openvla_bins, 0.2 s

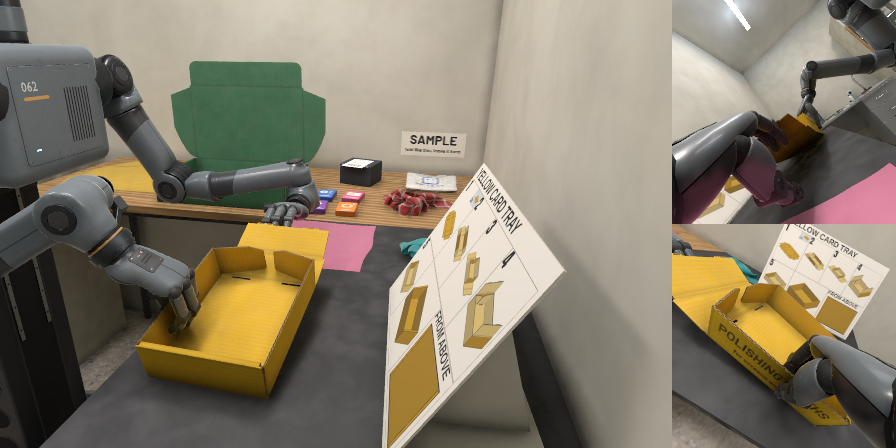R -252 143 722, 2 84 54, 99 7 -14, 0, tips 17 41 124, 24 55 124, 6 55 124, -13 53 121. L -132 47 971, -13 87 -48, 10 49 86, 58, tips 17 -9 123, 27 -83 125, 6 -84 125, -16 -84 121. Base. Camera 444, 1 -93 -35

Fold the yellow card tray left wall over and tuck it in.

128 131 132 116 127 130 1 128 128 128 128 128 128 128 128 128 128 128 128 128 129 124 127 127 130 155 128 128 128 128 128 128 128 128 128 128 128 128 128 128 128
